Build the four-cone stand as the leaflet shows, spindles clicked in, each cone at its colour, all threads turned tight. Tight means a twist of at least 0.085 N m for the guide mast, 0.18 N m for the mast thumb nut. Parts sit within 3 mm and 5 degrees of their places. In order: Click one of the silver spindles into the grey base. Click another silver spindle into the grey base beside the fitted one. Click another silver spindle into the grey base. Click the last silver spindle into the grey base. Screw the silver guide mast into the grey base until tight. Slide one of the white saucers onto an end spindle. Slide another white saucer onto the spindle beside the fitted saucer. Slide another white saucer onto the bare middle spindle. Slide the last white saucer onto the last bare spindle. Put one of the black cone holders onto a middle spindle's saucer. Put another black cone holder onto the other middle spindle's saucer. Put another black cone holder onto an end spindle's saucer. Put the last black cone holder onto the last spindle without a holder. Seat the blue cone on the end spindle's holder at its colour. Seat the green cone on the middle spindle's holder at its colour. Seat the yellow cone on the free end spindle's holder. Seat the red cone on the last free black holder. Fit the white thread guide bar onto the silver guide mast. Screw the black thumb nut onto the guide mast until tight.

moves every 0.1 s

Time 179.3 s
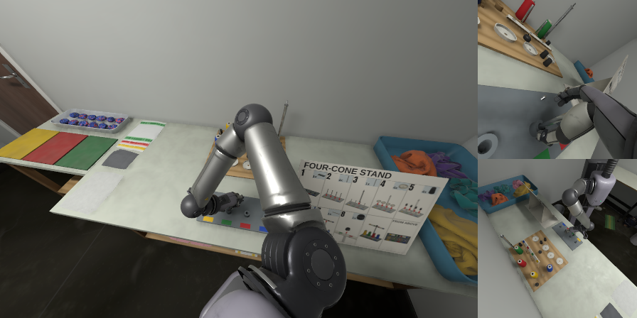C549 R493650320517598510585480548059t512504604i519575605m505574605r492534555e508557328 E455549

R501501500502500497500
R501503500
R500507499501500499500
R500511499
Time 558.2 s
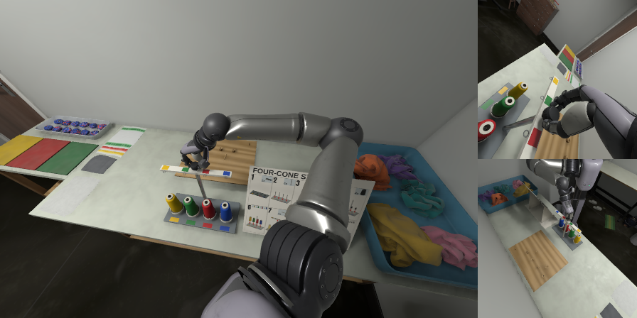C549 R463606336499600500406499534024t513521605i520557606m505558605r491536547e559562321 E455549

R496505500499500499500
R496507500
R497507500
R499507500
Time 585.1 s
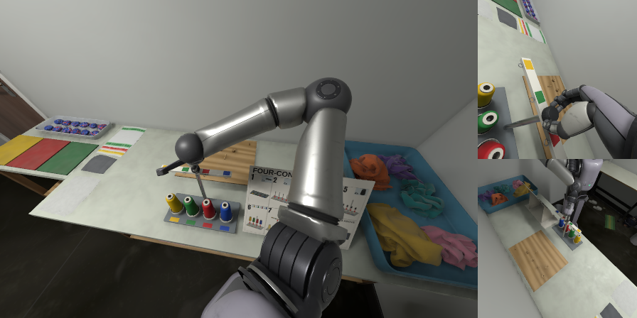C549 R462610337501600499476501597024t512521604i520557605m505557604r491534549e538539321 E455549

R499500500501570500500t501506499i499498500m500499500
R499500500501571500500t501505499i499499500m501500500r500501499
R500500499501571500500t501504499m500501500r500500501
R500500500500571500500t502504499i500500499
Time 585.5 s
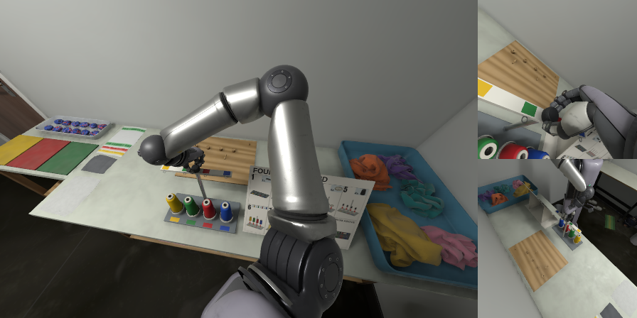C549 R462610337500600500557500582025t511519604i520557605m505558605r491535548e517535319 E455549

R500500499500570500500t503507499i500499500m500499500r500500502
R500500499500570500500t503511498i500496499m500497499
R500500499500571499500t504517496i499493498m500494498r500500499
R500500500500571500500i499492498m500493498r500501498
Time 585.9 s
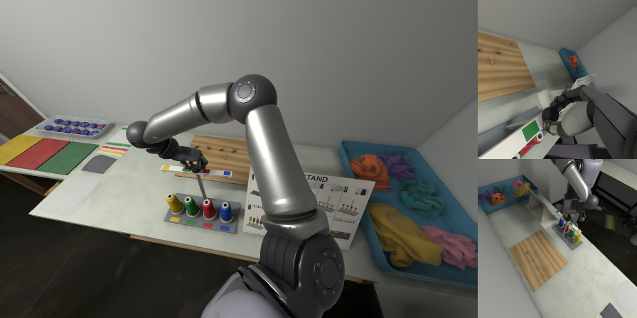C549 R462610337500600500599500512024t512521604i520557605m505558605r491535550e506539319 E455549

R500499500500570500500m500493498
R501499500500570500500t503514496r500501498
R501499500500570500500t503513497i499493498m500494498
R500500499500571500500t503511497
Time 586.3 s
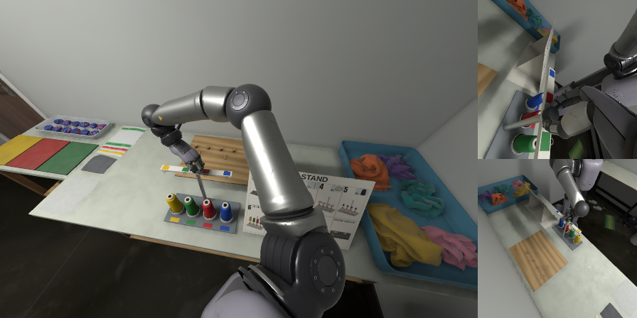C549 R462610337500600500575500434023t512522604i520557605m505558605r491536547e506544322 E455549

R500500499500571500500t503510498i499494499m500495499e538511514
R500500499500571500500i499495499e553520517
R501500499500570500500t502509498e564524515
R501499500500570500500i499495499m499496499
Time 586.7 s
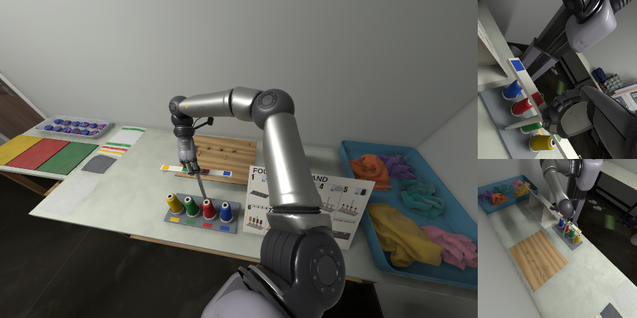C549 R462610337500600500501500400024t513521604i520557605m506558605r491536547e521549327 E455549

R500499500500571500500t502508498e566512499
R500500499500571500500t502507499m500497499
R500500499500570501500r500500501
R499500499501568501500
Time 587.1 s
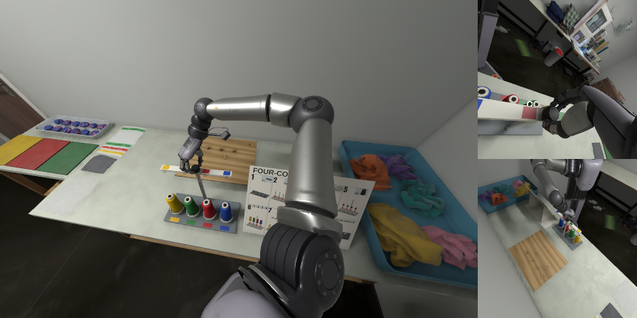C549 R462610337502600500425501433024t513522604i520558605m505559605r491536547e543552325 E455549

R499500499501559501500t502506499i499495499m500496499r500499501
R499499499500547502500i499496499e523485484
R499499499500529502500t501505499
R499499499500514501500m500497499r500500501
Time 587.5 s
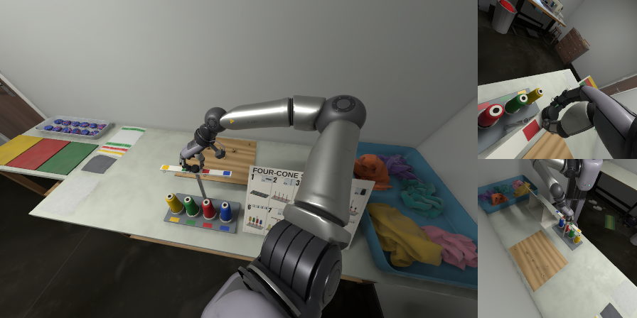C549 R462610337500600500401500487024t514521605i520558605m505558605r491535548e552548320 E455549

hold
Ri500495499
Rt501507498
hold
Rt500504499i499498499m500498499
Rt500501500i499500500m500499500
Rt500499500i500502500m500502500
Rt500497500i500503500m500503500
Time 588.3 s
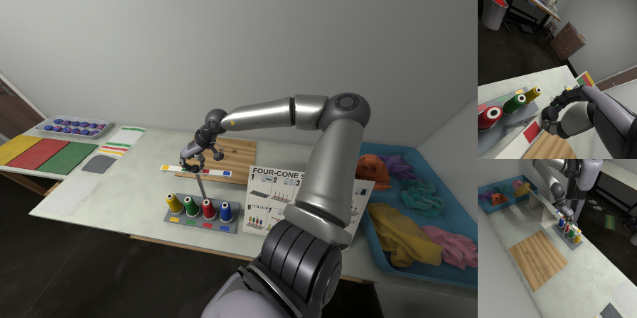C549 R462610337500600500400500491026t513520605i520559605m505559605r491536549e553547319 E455549

Rt500496500i500504500m500504500
Rt500496500
Ri500502500m500502500r500499503
Rr500499504
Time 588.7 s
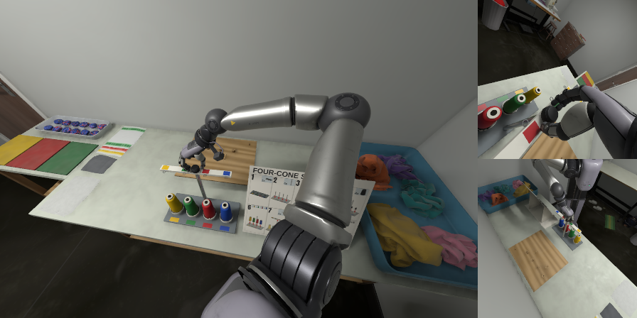C549 R462610337500600500400500491034t513516605i520563605m505563605r491535550e553547319 E455549

R499500499500495500500t499498500i500502500m500502500r500499504
R499500499500483500500r500499504
R500500499500468500500
R500500500500452500500
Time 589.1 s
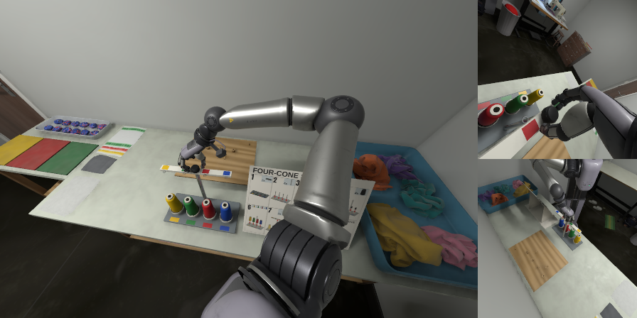C549 R462610337500600500403500474038t513514605i520564605m505564605r491534555e551550321 E455549

R500500499500440500500
R499499499500434500500
R498499498500431501500
R498499498499431501500
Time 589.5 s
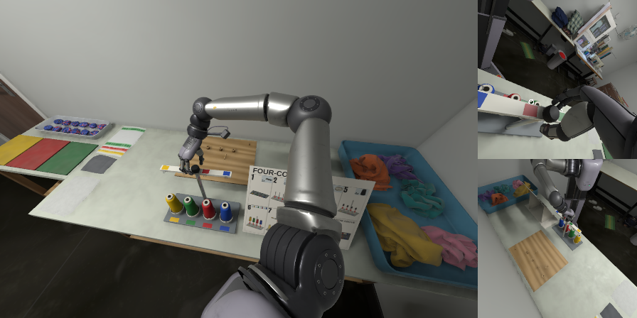C549 R462610337501600501446501416038t513514605i520564605m505564605r491534555e537551326 E455549

R499499498499431501500
R499499498499431500500
R500499498500431500500
R500499498500431500500
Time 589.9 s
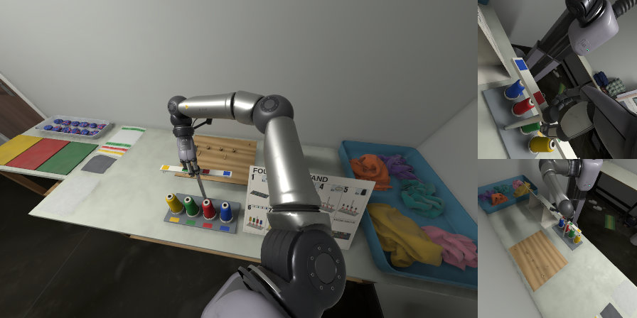C549 R462610337500600500526500403038t513514605i520564605m505564605r491534555e518552327 E455549

R500499499500431500500
R499499499500431500500e471485488
R499499499500431499500e476471481
R500498498501431499500e482462477
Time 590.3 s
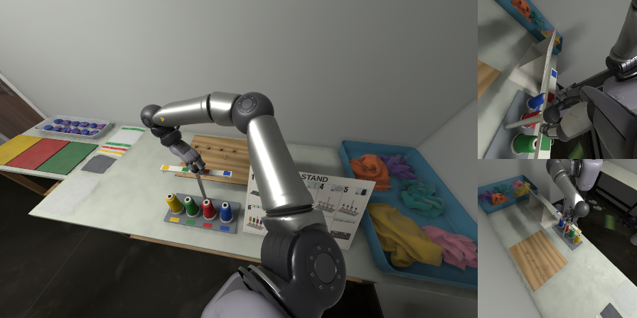C549 R462610337499600500589500454038t513514605i520564605m505564605r491534555e507547323 E455549

R501498498500431499500e494463479
R501499499500431500500
R501499499499432500500
R500499499500432500500
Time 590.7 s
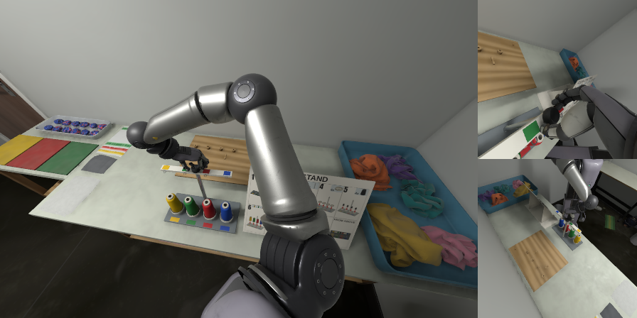C549 R462610337500600500594500534038t513514605i520564605m505564605r491534555e507537318 E455549

R500499498500431500500
R499499498500431500500
R500499498500431500500
R500499498500432500500
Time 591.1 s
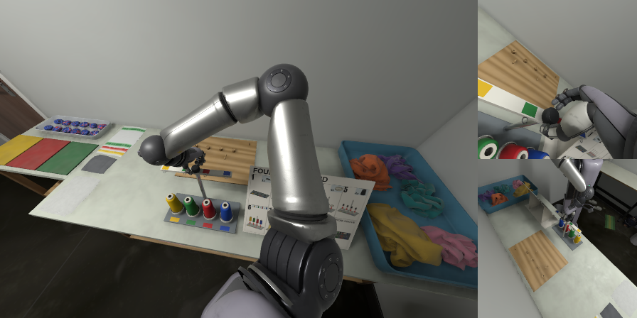C549 R462610337500600499538501592038t513514605i520564605m505564605r491534555e521534319 E455549

R500499498500432500500e565521508
R499499498500432500500
R499499498501437500500
R499499499501448501500
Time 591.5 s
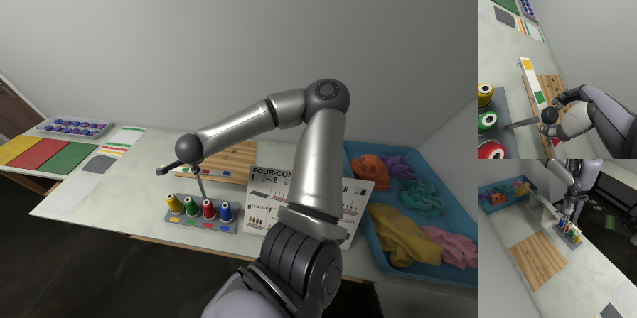C549 R462610337500600499460501592038t513514605i520564605m505564605r491534555e543542321 E455549

R499499499501463501500
R499499499501480500500
hold
hold
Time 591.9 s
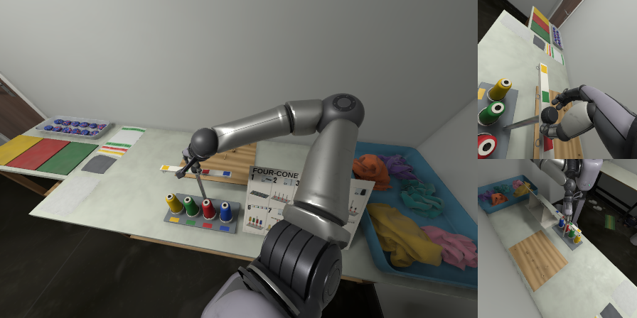C549 R462610336500600500432500574038t513514605i520564605m505564605r491534555e551548321 E455549

R500500499500500500500
hold
hold
hold
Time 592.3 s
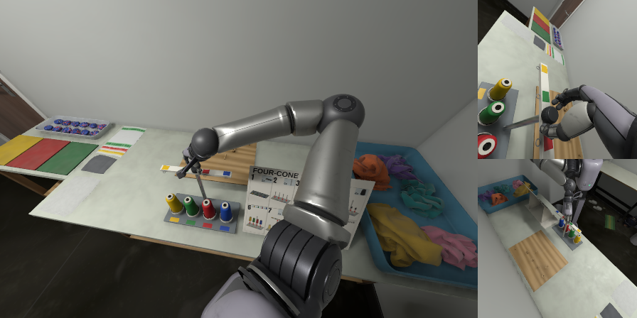C549 R462610336500600500432500574038t513514605i520564605m505564605r491534555e551548321 E455549

hold
Rt500508500i500492500m500492500
Rt500503500i500499500m500499500
Rt501510498i499496499m500496499r500500499
Rt500505500i500494500m500495500r500500501
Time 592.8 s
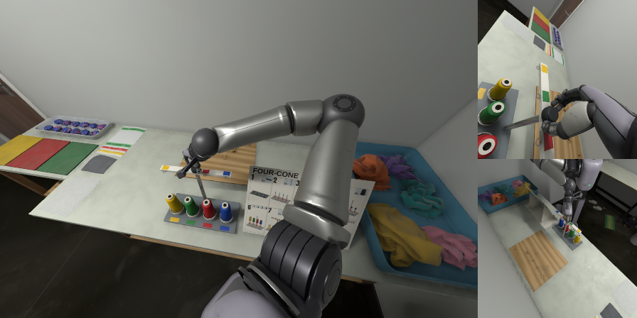C549 R462610336500600500432500574028t513520604i520560605m505560605r491534555e551548321 E455549

Rt500499500i500496500m500495500
Ri500501500m500498500r500500501
Rt501508498i499498499m500498499r500500499
Rt501518496i499493499m500495498r500500497
Ri499493499
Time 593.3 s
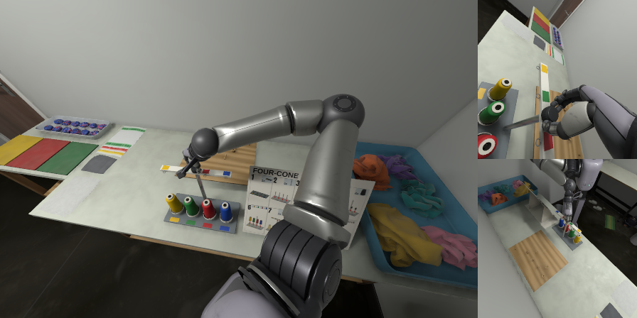C549 R462610336500600500432500574025t513521604i520558605m506557605r491534555e551548321 E455549

Ri499493498m499494498r500500497
R499499500500505500500i499492498m499493498
R499499500500516500500t502514496r500500498
R499500500500532500500t502515496r500500498
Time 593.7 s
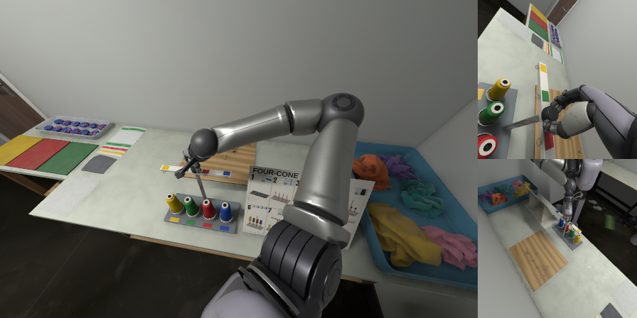C549 R462610337500600500437500578024t512521604i520558605m505557605r491534552e550547321 E455549

R498500500500548499500
R498499500500559499500m500495498r500500498e442471499
R498499500501565500500t502516496m500494498r500501498
R498500500501568500500t502518495i499492498m500493498r500501498
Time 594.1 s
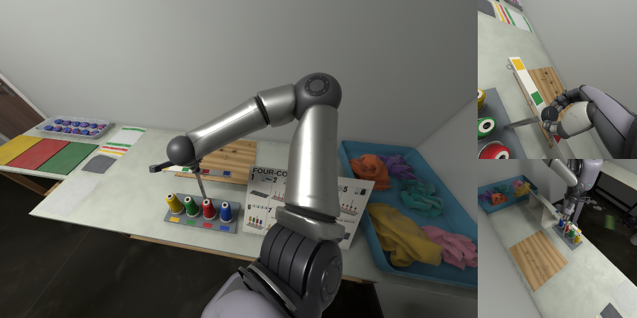C549 R462610337501600499496501600023t512521604i520557605m505556605r491534549e533537321 E455549

R499500500501569500500t503521493i499491497m500492497
R499500500501569500500t504522493r500501499
R499500500500568500500r500501499
R499499500500568500500t505521493
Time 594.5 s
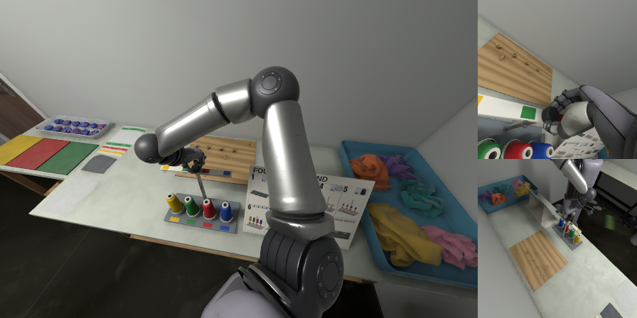C549 R462610337500600500570500571023t511521604i520557605m505556605r491535548e514535319 E455549

R500499500500569500500
R500499501500569499500
R500499501500569499500
R500499501500569500500
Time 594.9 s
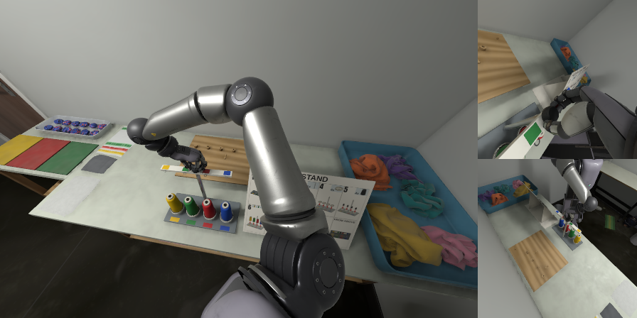C549 R462610337500600500600500497023t511522604i520557605m505557605r491536547e505540320 E455549

R500499500500569500500
R501499500500569500500i498489498
R501499500500569500500
R501499500500569500500
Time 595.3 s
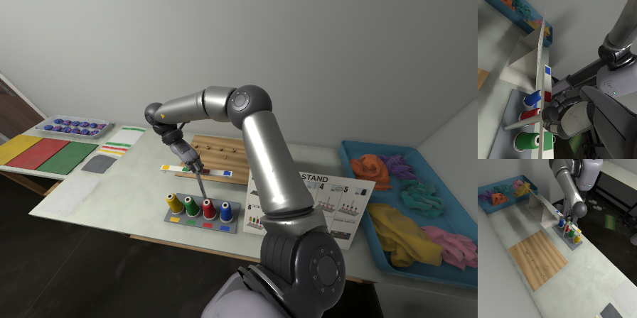C549 R462610336501600500567500425023t512522604i520558605m505557605r491536547e507544322 E455549

R501499500500569501500e545513515
R501500500500569501500e559522517
R501499500500569501500e567526514
R501499500500570501500
